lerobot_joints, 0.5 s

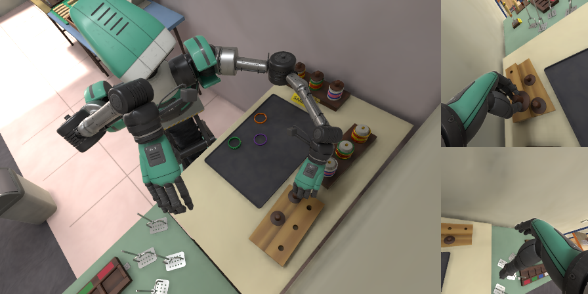R joints 133 6 -76 52 -106 102 -128, 586 -18 471, 0 0 -100, 99 -17 0, 96, tips 15 -12 123, 21 106 124, 4 106 125, -13 107 122, -28 104 102. L joints 92 54 -76 68 111 -68 -49, 624 296 130, 1 -2 -100, -53 85 -2, 14, tips 15 -32 124, 22 -62 125, 4 -60 126, -12 -55 121, -28 -57 109. Torso joints 202. Base. Camera 865 65 985, -53 5 -85, 40 89 -20
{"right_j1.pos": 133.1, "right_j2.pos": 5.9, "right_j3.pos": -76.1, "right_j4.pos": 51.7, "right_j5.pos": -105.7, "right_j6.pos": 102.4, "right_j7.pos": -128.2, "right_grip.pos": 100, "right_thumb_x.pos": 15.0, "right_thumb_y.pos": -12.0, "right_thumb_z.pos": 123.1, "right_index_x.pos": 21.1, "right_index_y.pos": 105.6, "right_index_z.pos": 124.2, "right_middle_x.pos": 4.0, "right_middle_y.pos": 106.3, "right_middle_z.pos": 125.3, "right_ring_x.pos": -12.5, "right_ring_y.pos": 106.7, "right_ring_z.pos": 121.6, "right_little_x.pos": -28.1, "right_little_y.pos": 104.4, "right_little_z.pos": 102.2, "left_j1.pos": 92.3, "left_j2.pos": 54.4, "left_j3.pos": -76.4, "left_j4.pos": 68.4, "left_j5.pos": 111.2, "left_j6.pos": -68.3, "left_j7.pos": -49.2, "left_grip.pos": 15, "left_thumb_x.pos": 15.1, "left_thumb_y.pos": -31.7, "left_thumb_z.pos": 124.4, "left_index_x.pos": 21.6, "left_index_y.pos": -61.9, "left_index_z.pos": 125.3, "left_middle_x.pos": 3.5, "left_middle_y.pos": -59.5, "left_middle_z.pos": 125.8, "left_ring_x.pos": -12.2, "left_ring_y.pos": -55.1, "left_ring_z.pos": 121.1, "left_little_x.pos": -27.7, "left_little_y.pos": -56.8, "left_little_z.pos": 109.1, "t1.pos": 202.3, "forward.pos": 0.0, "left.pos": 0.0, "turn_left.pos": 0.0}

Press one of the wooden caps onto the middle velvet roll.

{"right_j1.pos": 133.2, "right_j2.pos": 5.8, "right_j3.pos": -76.1, "right_j4.pos": 51.7, "right_j5.pos": -105.7, "right_j6.pos": 102.4, "right_j7.pos": -128.3, "right_grip.pos": 100, "right_thumb_x.pos": 14.9, "right_thumb_y.pos": -12.0, "right_thumb_z.pos": 123.1, "right_index_x.pos": 21.1, "right_index_y.pos": 105.6, "right_index_z.pos": 124.3, "right_middle_x.pos": 3.9, "right_middle_y.pos": 106.3, "right_middle_z.pos": 125.3, "right_ring_x.pos": -12.6, "right_ring_y.pos": 106.7, "right_ring_z.pos": 121.6, "right_little_x.pos": -28.2, "right_little_y.pos": 104.3, "right_little_z.pos": 102.2, "left_j1.pos": 91.8, "left_j2.pos": 64.2, "left_j3.pos": -71.0, "left_j4.pos": 62.9, "left_j5.pos": 114.0, "left_j6.pos": -77.5, "left_j7.pos": -58.1, "left_grip.pos": 0, "left_thumb_x.pos": 16.1, "left_thumb_y.pos": -41.7, "left_thumb_z.pos": 121.4, "left_index_x.pos": 20.6, "left_index_y.pos": -55.3, "left_index_z.pos": 123.3, "left_middle_x.pos": 4.7, "left_middle_y.pos": -54.6, "left_middle_z.pos": 123.7, "left_ring_x.pos": -12.2, "left_ring_y.pos": -55.5, "left_ring_z.pos": 121.1, "left_little_x.pos": -27.6, "left_little_y.pos": -57.6, "left_little_z.pos": 109.1, "t1.pos": 202.2, "forward.pos": 0.0, "left.pos": 0.0, "turn_left.pos": 0.0}
